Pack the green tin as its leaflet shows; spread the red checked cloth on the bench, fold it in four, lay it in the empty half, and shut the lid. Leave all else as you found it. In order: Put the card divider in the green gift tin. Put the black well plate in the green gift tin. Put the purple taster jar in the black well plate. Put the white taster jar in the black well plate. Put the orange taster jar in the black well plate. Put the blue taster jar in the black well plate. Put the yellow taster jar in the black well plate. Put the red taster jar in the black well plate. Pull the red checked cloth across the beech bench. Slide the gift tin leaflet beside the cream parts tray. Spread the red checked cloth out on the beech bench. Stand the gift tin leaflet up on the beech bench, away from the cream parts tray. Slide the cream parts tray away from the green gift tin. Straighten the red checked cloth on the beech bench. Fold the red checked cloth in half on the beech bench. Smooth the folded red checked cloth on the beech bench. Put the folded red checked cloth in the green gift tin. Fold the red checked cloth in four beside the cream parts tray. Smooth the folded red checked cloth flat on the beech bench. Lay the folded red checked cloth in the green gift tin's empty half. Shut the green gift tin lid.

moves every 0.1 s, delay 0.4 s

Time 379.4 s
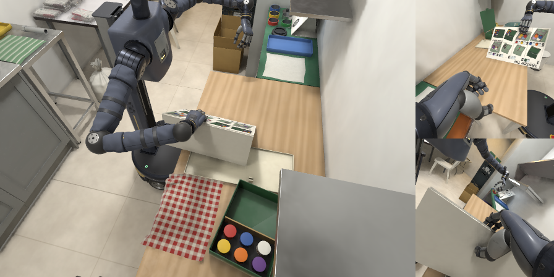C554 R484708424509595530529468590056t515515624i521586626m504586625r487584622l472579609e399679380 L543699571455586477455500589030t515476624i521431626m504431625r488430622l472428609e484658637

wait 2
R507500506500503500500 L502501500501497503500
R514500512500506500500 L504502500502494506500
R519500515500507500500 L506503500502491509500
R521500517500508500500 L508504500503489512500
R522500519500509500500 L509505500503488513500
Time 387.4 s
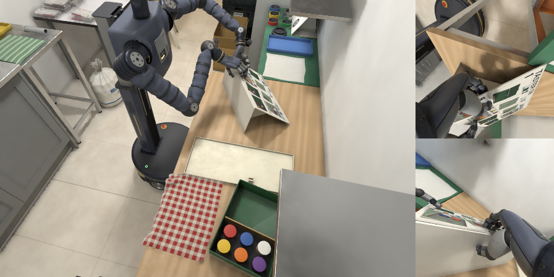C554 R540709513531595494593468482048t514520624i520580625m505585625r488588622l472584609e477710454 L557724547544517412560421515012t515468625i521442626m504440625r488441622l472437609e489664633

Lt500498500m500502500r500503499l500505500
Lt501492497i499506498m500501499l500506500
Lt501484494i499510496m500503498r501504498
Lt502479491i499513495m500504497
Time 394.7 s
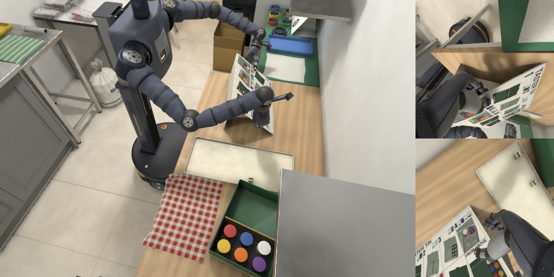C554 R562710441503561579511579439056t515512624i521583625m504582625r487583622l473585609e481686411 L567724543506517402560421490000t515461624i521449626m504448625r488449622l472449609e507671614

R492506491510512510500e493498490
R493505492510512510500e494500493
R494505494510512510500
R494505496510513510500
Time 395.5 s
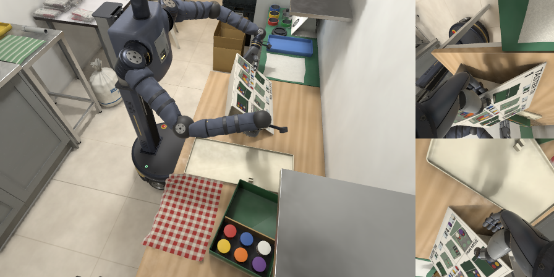C554 R555714433520539590468589469056t515512624i521583625m504582625r487583622l473585609e474687404 L567724543506517402560421490000t515461624i521449626m504448625r488449622l472450609e507671615

R500508506509511510500
R500511511508510509500
R501514515505507506500
R502513515503503503500
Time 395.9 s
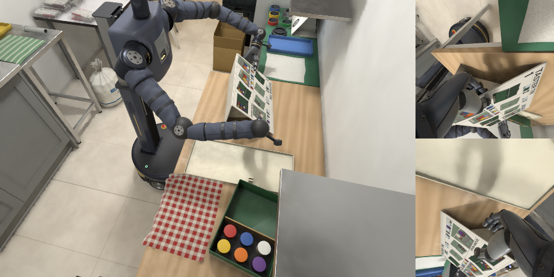C554 R554716432531530590450586489056t515512624i521583625m504582625r487583622l473585609e473690405 L567724543506517402560421490000t515461624i521449626m504448625r488449622l472450609e507671615

R501508509
hold
hold
hold
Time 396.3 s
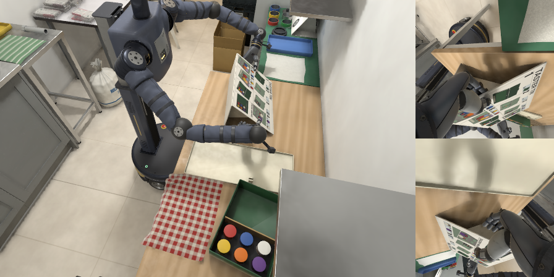C554 R554721436541524588439579506056t515512624i521583625m504582625r487583622l473585609e472694407 L567724543506517402560421490000t515461624i521449626m504448625r488449622l472450609e507671615

hold
R500500506t500504500i500496500m500496500r500496500l500495500
R501500512t500505500i500495500m500495500r500495500l500494500
R501501515i500495500m500495500r500495500l500494500
R501501516t500504500i500495500m500495500r500495500l500494500
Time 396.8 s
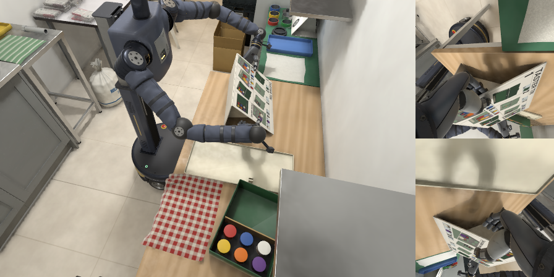C554 R555723439541524588438578508056t515512624i521583625m504582625r487583622l473585609e472695409 L567724543506517402560421490000t515461624i521449626m504448625r488449622l472450609e507671615

R501502517t500504500i500495500m500495500r500495500l500494500
R501501516t500504500i500495500m500495500r500494500l500494500
R501501514t500504500i500495500m500495500r500494500l500495500
R500501512t500504500i500496500m500495500r500494500l500495500
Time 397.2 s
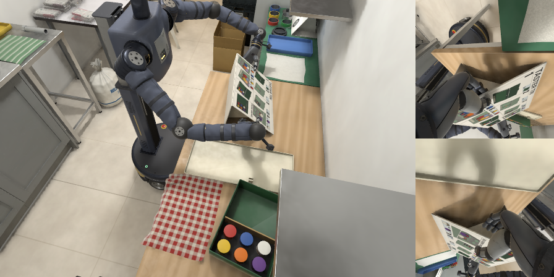C554 R555723443541524588438578507047t515516624i521578625m504578625r487578622l473579609e472697410 L567724543506517402560421490000t515461624i521449626m504448625r488449622l472450609e507671615

R500500507t499504500i500496500m500495500r500494500l500495500
Rt499504500i500496500m500495500r500494500l500495500
Rt500505500i500496500m500495500r500494500l500495500
Rt500505500i500495500m500495500r500494500l500495500
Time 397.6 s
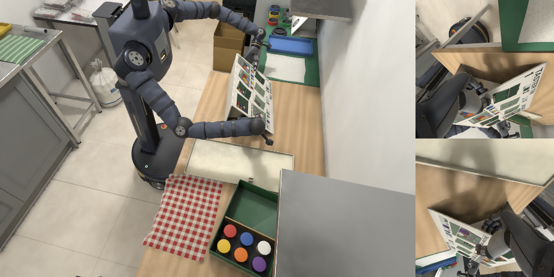C554 R555723449541524588438578507036t516520624i521572625m504571625r487571622l473572609e472699412 L567724543506517402560421490000t515461624i521449626m504448625r488449622l472450609e507671615

Rt500505500i500495500m500495500r500494500l500495500
Rt500505500i500495500m500495500r500494500l500496500
Rt500505500i500495500m500495500r500494500l500495500
Rt500505500i500495500m500495500r500494500l500496500
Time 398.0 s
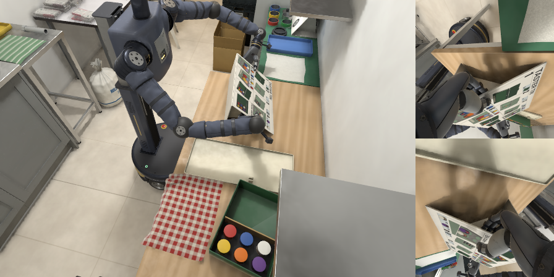C554 R556724451541524588438578508025t515525624i521567625m504565625r487564622l473566609e472699413 L567724543506517402560421490000t515461624i521449626m504448625r488449622l472450609e507671615

Rt500505500i500495500m500495500r500495499l500495500 Lt501480492i498515494m500501500l502501500
Rt500505500i500495500m500495500r500499499l500495500
Rt500505500i500495500m500495500
Rt500505500i500495500
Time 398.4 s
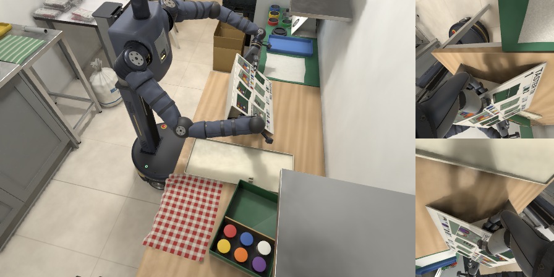C554 R556724451541524588438578508013t515531625i521560625m504559625r487556622l473560609e472699413 L567724543506517402560421490000t515461624i521449626m504448625r488449622l472450609e507671615

Rt500503500m500499500l500498500 Lt503479492i502515494l500502499
Rt501509497i500496498m500497498r500499500l500496500
Rt501517493i500492496m500495497r501498499 Li499514494r500502499l499501500
Rt502522490i499490495m501493496r501497499l500499500 Li493510495m501504497
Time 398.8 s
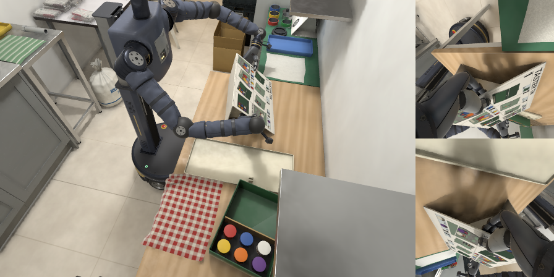C554 R556724451541524588438578507002t515537625i521554626m504553626r487554622l473554609e472699413 L567724543506517402560421490000t514462624i518449626m504448626r488449622l473449610e507671615

Rt502521491l501498499
Rt502521491i499489495m501492496r500499500 Li495513494l501502499
R499499500500500499500i500489496 L499498500
R500492500499500497500m500493497 L500492501499500497500
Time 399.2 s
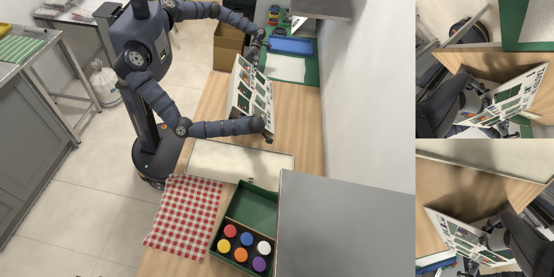C554 R556724451541524588438578507000t515539625i521553625m504553626r487553621l472551610e472699413 L567724543506517402560421490000t518463625i527451625m504448625r488450621l473450609e508671614

R500484501499501494500r500498499 L501485501498500494500
R500479501499501492500 L501480501498501492500
R499479501498500490500 L501479502499501490500i497515493l502501500
R500481501498500489500 L502482501499500489500
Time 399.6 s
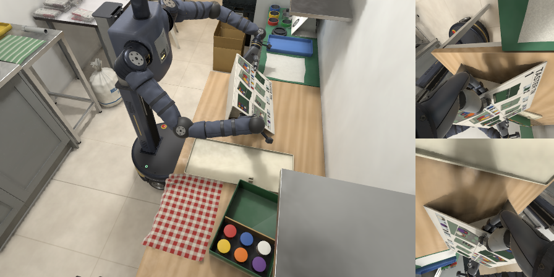C554 R555723451541523588439579507000t516540624i521552625m505552625r488553621l473551609e472699413 L567724543506517402560421490000t516462624i522449626m505448624r488449622l471450609e507671615

R501484502499500489500 L502485502498500489500
R501486502499501488500 L502487502497501488500
R501486502498501487500 L502487502497501487500
R500487502498500486500 L502487502498500486500
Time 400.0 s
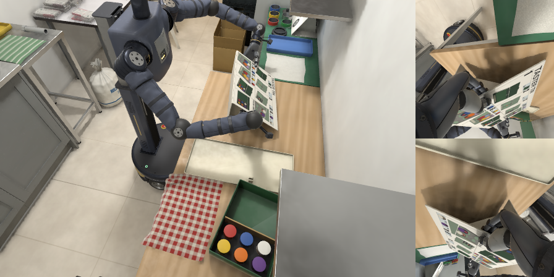C554 R556716452544521587449586506000t516540624i522552626m504552626r488552621l473551609e470700411 L568716543507514401551414491000t516461624i521449626m505448624r488449622l472450609e505668619

R500487502498500485500 L502488502498500486500i502516493l500501499
R500489502498501485500 L503489502497501485500
R501489502498501485500 L503490501497501485500
R501490502498500484500 L503491502497500484500
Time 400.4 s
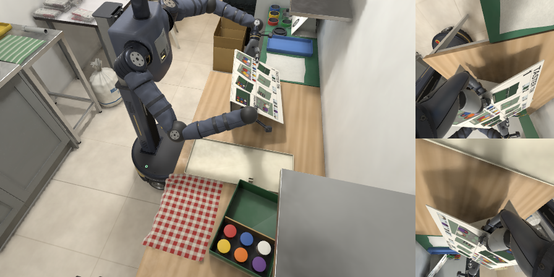C554 R556710452548515587465594503000t516540624i522553626m504552626r488552621l473550609e466702409 L569710544509509401534406494000t515461624i518449625m505449624r488449622l473450610e501666623

R501491502497500483500 L503492502497500484500i503517493m500503499l499500500
R501494502497501483500 L503493502497500484500
R501495502498501484500 L503494502497500484500
R501497502498501484500e486509500 L504497502497501483500e493499506
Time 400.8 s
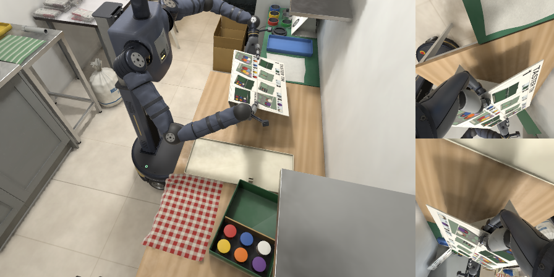C554 R557704453551507586486599500000t516540624i522553626m504552626r488552621l473550609e461705408 L571706545509504401513401497000t514461624i517449625m505449624r488449621l472451609e497665627

R501498503497501483500 L504498502498501483500
R501501502497500483500 L504500502498500483500
R501502502498500483500t501520492i498488495l502499500 L503501502497500483500
R502504502498501483500 L503503502497501483500
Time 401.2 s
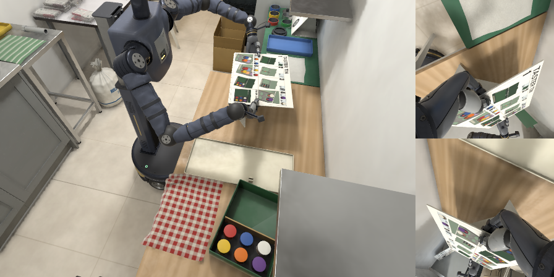C554 R558701454552497586511599496000t516540624i522553626m504552626r488552621l473550609e456709409 L572702546510497400488401502000t514461624i517449625m505448625r488449621l471450609e493666630

R502505503498501483500 L504504502497501484500l501501500
R501507502497501484500 L504506501497500484500
R501508502497501485500l499500500 L503507501497500484500
R502509502498501485500 L503508501497500485500e494523495
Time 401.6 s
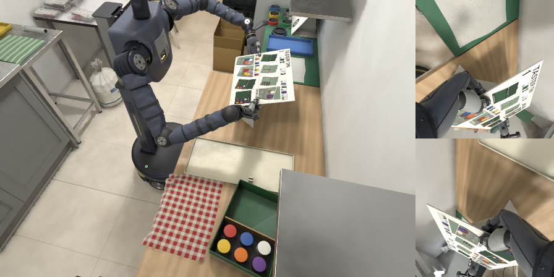C554 R558701455550488586536593492000t516540624i521553626m504552626r488552621l473550609e450713410 L574702546507491401463407505000t514461624i517449625m505448625r488449621l471450609e490667631

R502510502498500485500 L503509501497501485500e493528493
R502512502498500486500 L503511502498501486500r499500500e493530491
R501513502498501487500 L503511501498500487500e492530489
R501514502498501487500 L503512501498500487500e492531486
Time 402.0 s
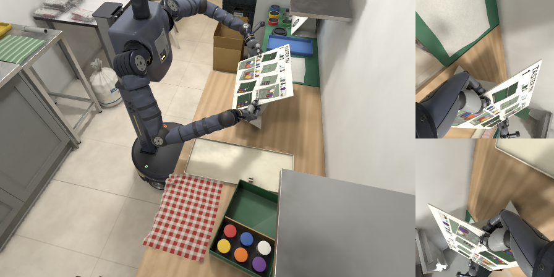C554 R559704456547480586557581488000t515540624i520553626m504552625r488552621l474550609e445718415 L575704547504486401442419509000t514461624i517449625m505449625r488450621l472451609e488673631

R501516502498500488500 L502515501498500487500e493532483
R502517502498500489500 L502517501498500489500i503516493r501503499l501501500e493532482
R502517502498501490500 L502516501498500490500e494530481
R501515501499500491500r500500501 L502514501498500491500e496525481
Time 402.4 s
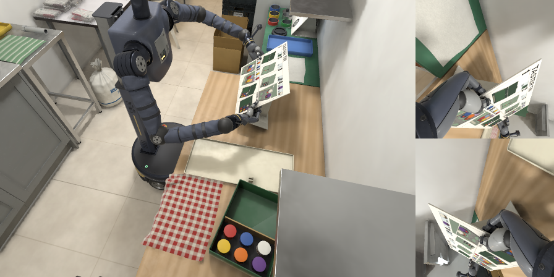C554 R560708457543473586572567485000t515540624i520553626m504552625r488552621l473550609e442722421 L577709548500482402427433512000t514461624i517449625m505449625r487449621l472451609e485685627

R501511501499500492500 L502511501498500492500e498518483
R501506501499500495500 L501507500t503478491m499501499l499500500e499510490
Rr500498499l500499499 L500503500500500499500
R500500500
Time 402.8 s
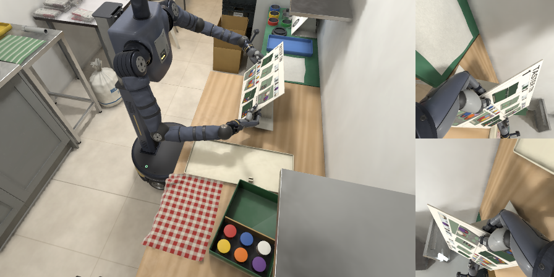C554 R560715458538469587582554483000t515540624i520552625m504552625r488552621l473550609e441725428 L578715548496480402417447514000t514462625i517449625m505449624r487450621l473451609e482698620

hold
Rt501516494i500491496m500495497 L500501500t502483494i503512495m500501500r500501499
Rt500505498i500497499m500498499r500499500l500499500 Lt501494498i501504499m500501500r500501500
R500500500500500500500t500499500i500501500m500501500r500501500l500501500 Lt500501500i499499500m500499500r500499500l500499500
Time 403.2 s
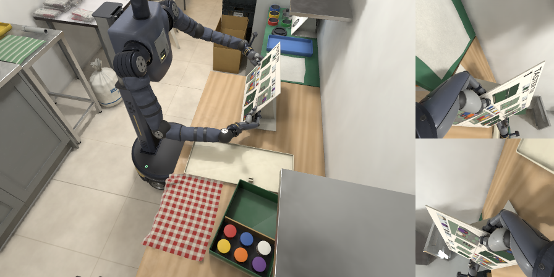C554 R561719458536467587587547483000t515540624i520552625m504552626r488552622l473551609e442726432 L578718549494479402413454515000t514462625i517450625m504449624r487450621l472451609e482703615

Rt500498500i500502500m500502500r500503500l500502500 Lt499502500i497498500m500498500r500498500l500498500
Rt500497500i500504500m500504500r500504500l500503500 Lt499503500i498494501m500496500r500496500l500496500
Rt500496500i499504500m500504500r500505500l500505500 Lt500503500i498494501m500495500r500495500l500495500
Rt500489500i500512500m500511500r501508499l500514500 Lt500510499i499483500m500488500r500485500l499486500
Rt500482500i500517500m500519500r500518500l499519501 Lt501517499i501480499m500483500r501482500l500477500
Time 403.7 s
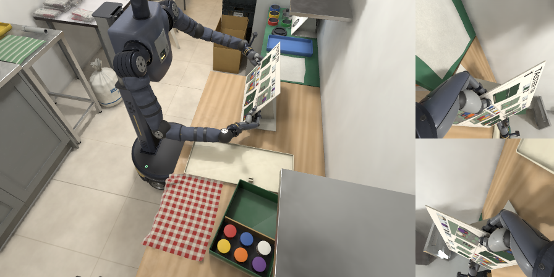C554 R560719458536467587587547483000t515538624i520553625m504553626r487552622l473551609e442726432 L578718549494479402413453515000t515464625i518449626m503448625r487450622l472451610e482703615

Rt500476500i501521500m500522500r500522501l499522501 Lt501523500i501472499m500481501r501480500l501477501
Rt500474500i501526500m500522500r500524501l499527499 Lt500516500i503482500m501481501r500480500l499481500
Rt500477500i501526500m500523500r500524500l500525496 Li503488500r500488500l501488499
Ri500517500m500518500 Li503495500r500493500l501493499
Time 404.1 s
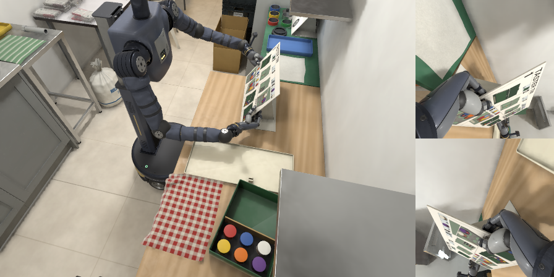C554 R560719458536467587587547483011t515532624i520559625m504559625r488558621l473558609e442726432 L578719549494479402413453515011t514469625i516444627m503441624r487442621l472443610e482703615

Rr500511499l501507497 Lt500501500
Li501499500
hold
hold
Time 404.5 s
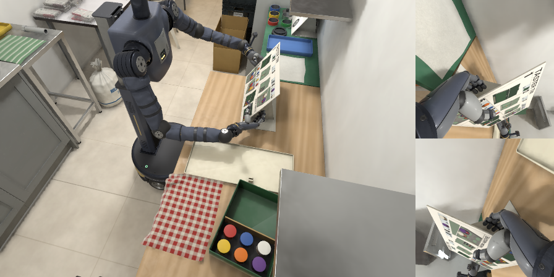C554 R561719458536467587587547483072t515502625i521591626m504587626r488588622l471592608e442726432 L578719549494479402413453515057t515490625i519418626m504418626r487417622l471417610e482703615

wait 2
R499499499 L500500501
R498498491 L502499509
R496498481 L504498519
R494498473498500500500 L506498527
R492498470496499500500 L504498530501500499500
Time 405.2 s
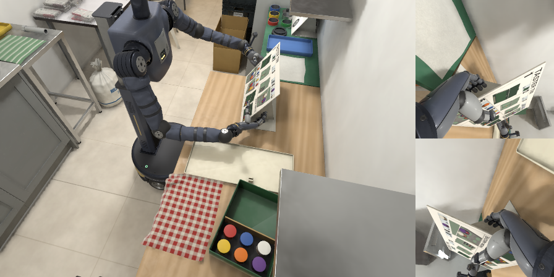C554 R561719458536467587587547483087t515496625i521598626m504598626r488599621l472599605e442726432 L578719549494479402413453515060t515491625i521416626m504416625r488415622l473413609e482703615

R490499473491498501500 L497498528506501498500
R489501480486497501500 L488498523512502497500
R489501486483496501500 L480497515516502497500
R490501489482496501500 L476497508517502496500
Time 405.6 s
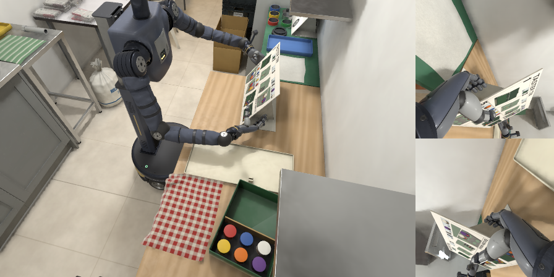C554 R559718451536468588586547482087t515496625i521598626m504598626r488599621l472599605e441725429 L580718556495479402413453515060t515491625i521416626m504416625r488415622l473413609e482702616

R491502491482496502500 L475497504517503496500e483470528
R491502492482496502500 L476497503518503496500
R491502492482496502500 L476497502518502496500
R491502492483496501500 L476497500517503496500
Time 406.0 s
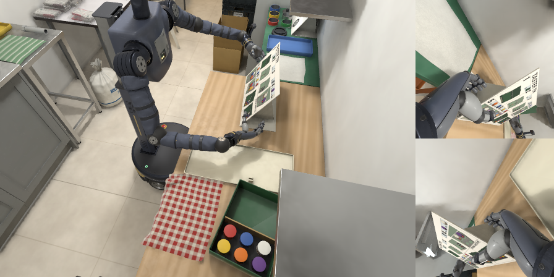C554 R555719442532485593587544477087t515496625i521598626m504598626r488599621l472599605e439722419 L575718566492494400412454510060t515491625i521416626m504416625r488415622l473413609e479696624

R491502492483496501500 L476497498517503496500
R491502492482496501500 L477498495518503496500
R491502492482496502500 L478498492518503496500
R491502493483496502500 L479497490518503496500
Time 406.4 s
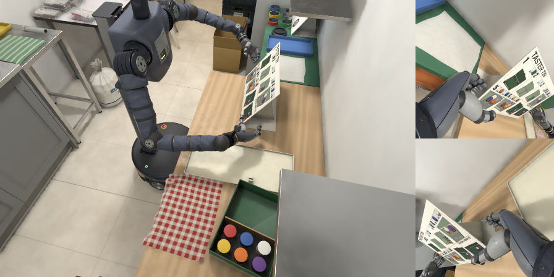C554 R550721438527511596587540471087t515496625i521598626m504598626r488599621l472599605e437717409 L565718567489521403409458501060t515491625i521416626m504416625r488415622l473413609e472682635

R491502493483496502500 L479497487517502496500
R491502493482496501500 L479497484517503497500
R491502494482496501500 L480498481518503497500
R491502494482496502500 L482499479518502496500
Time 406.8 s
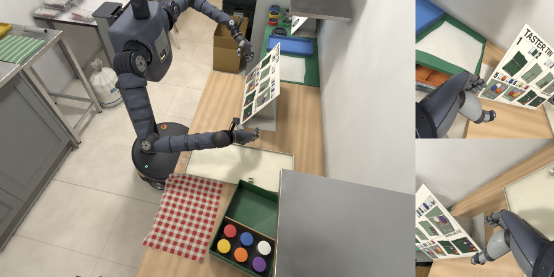C554 R546723435521536591588533466087t515496625i521598626m504598626r488599621l472599605e435712402 L555718566488546412407464495060t515491625i521416626m504416625r488415622l473413609e470664641

R491503494483496502500 L483499477518502495500
R491503494483496501500 L483498476518502495500
R491503494482496501500 L483498475518502496500
R491503494482496502500 L483498475517503496500
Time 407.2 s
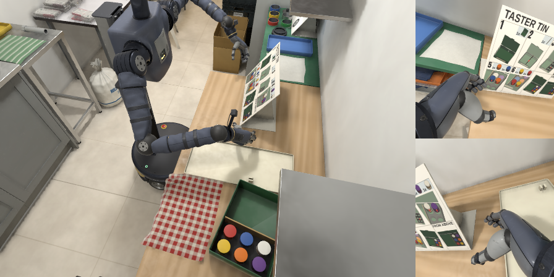C554 R542725431515559579590526464087t515496625i521598626m504598626r488599621l472599605e434707396 L546717559487568428405471490060t515491625i521416626m504416625r488415622l473413609e470656642

R491503494482496502500 L483499474518503496500
R491503494483496502500 L483499474518502496500
R491504494483496502500 L482499474518502496500
R491504495482496502500 L481500474518503497500
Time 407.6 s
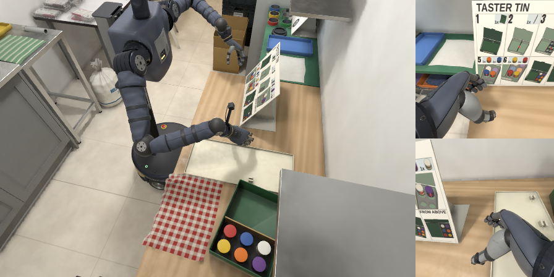C554 R538727428510578562591518463087t515496625i521598626m504598626r488599621l472599605e433703392 L538718550490585448403481486060t515491625i521416626m504416625r488415622l473413609e474668639

R491504495482496501500 L482500474518503497500
R491504495483496501500 L483500475517503497500e535521450
R491504495483496502500 L485500480514503498500e532505461
R491504495483496502500 L490500487510502498500e526492475
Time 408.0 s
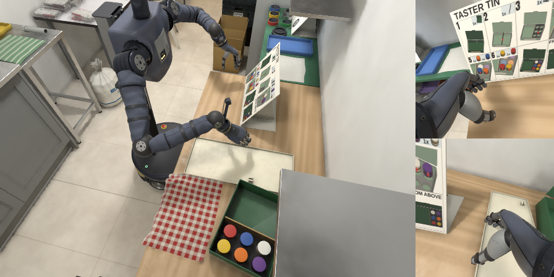C554 R534729424504592540593511465087t515496625i521598626m504598626r488599621l472599605e434700390 L531717540495596472401491486060t515491625i521416626m504416625r488415622l473413609e485687626

R493503496487497501500 L495500494506501499500e516492488
R495502498491498501500 L498501499502500500500e506497496
R497501499495499501500
L500500500
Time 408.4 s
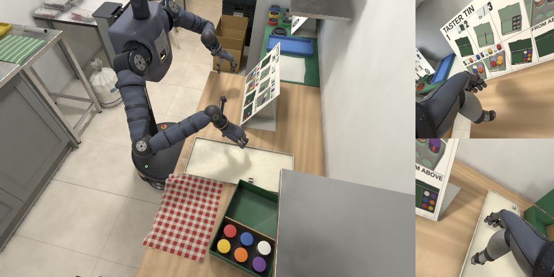C554 R530731421501599515595504468087t515496625i521598626m504598626r488599621l472599605e434698389 L524717531499600495401498488060t515491625i521416626m504416625r488415622l473413609e499696607

hold
hold
R500508501
R500515501
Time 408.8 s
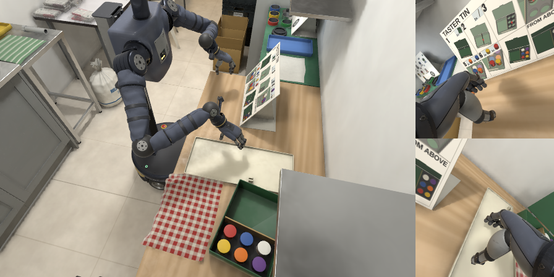C554 R528732419499600500596501471087t515496625i521598626m504598626r488599621l472599605e434698388 L523717530500600500401500488060t515491625i521416626m504416625r488415622l473413609e504694603

R500520501
R500521501
R500522502
R500519503
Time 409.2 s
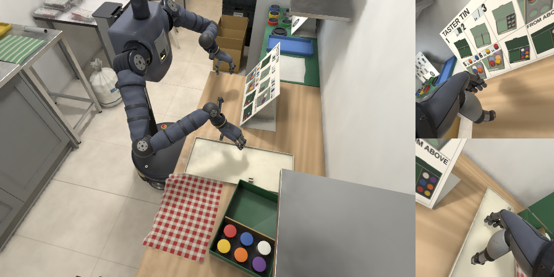C554 R528734419499600500596501471087t515496625i521598626m504598626r488599621l472599605e434698388 L523717529500600500401500489060t515491625i521416626m504416625r488415622l473413609e504693603

R501512506
R504504510
R506501513500502500500
R508501515500503500500e513506509
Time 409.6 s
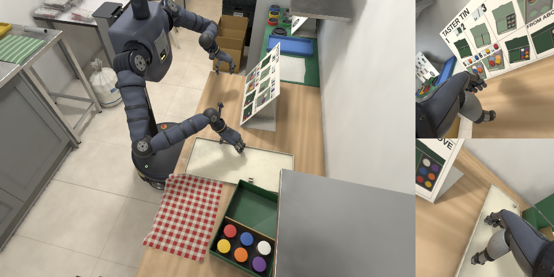C554 R528743420499600500596502471087t515496625i521598626m504598626r488599621l472599605e433701390 L523717529500600500401500489060t515491625i521416626m504416625r488415622l473413609e504694603

R509501515500504500500
R510501515500504500500t501500500
R510500515500504500500
R509500515500504500500
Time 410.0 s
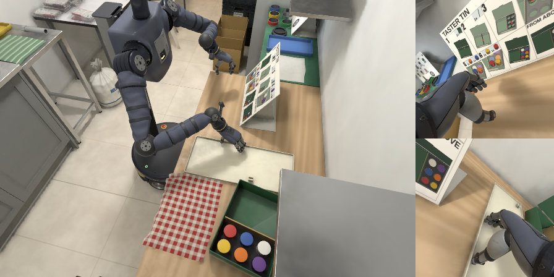C554 R530745424499600500595501469087t514496625i521598626m504598626r488599621l472599605e435704393 L523717529500600500401500489060t515491625i521416626m504416625r488415622l473413609e504694603

R509500515500503500500t502499500
R510500515500503500500t502499499m500500499
R509499514500504500500
R507496511500504500500
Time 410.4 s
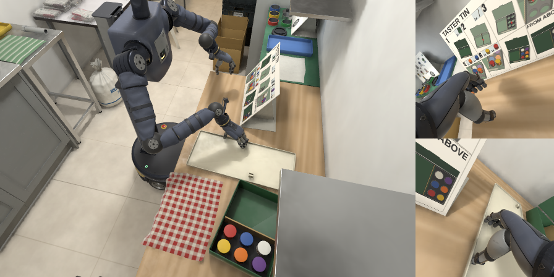C554 R534745431499600500593501464087t514496625i521598626m504598626r488599621l472599605e441707398 L523717529500600500401500489060t515491625i521416626m504416625r488415622l473413609e503693603

R503490503
R499482495m500500501
R494473492t499500501
R491467492
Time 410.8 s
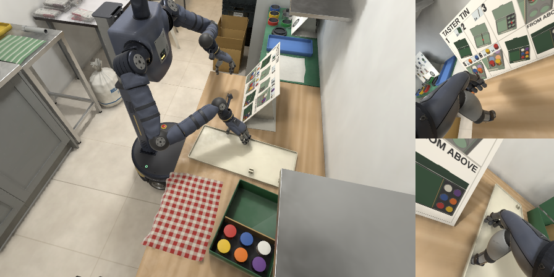C554 R537745437499600500591501459088t515495624i521598626m504598625r488599621l472599605e447710404 L523717529500600500401500489060t515491625i521416626m504416625r488415622l473413609e503693603

R491470494
R493477496t500501500
R496487498
hold
